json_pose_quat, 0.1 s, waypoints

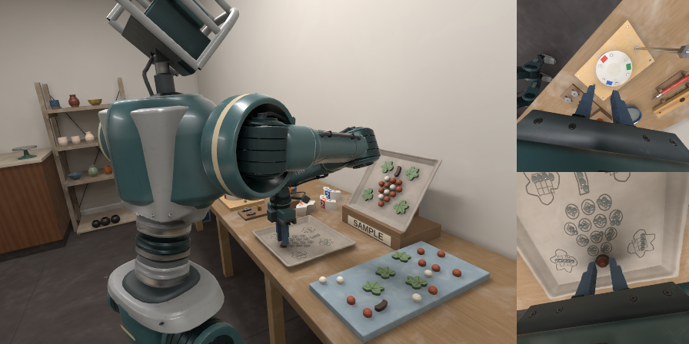R 383 6 31, 0 1 -100, -41 -91 0, 24. L 591 460 222, 1 -1 -100, 99 17 1, 30. Base. Camera -327 -569 528, 70 66 -27, 66 -75 -8
{"right": {"position": [0.383, 0.006, 0.031], "rotation": [0.002, -0.978, 0.209, 0.003], "gripper": 0.024}, "left": {"position": [0.591, 0.460, 0.222], "rotation": [0.005, 0.644, 0.765, 0.000], "gripper": 0.030}, "base": [0.000, 0.000, 0.000]}

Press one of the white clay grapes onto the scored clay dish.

{"right": {"position": [0.383, 0.006, 0.043], "rotation": [0.001, -0.978, 0.207, -0.002]}}
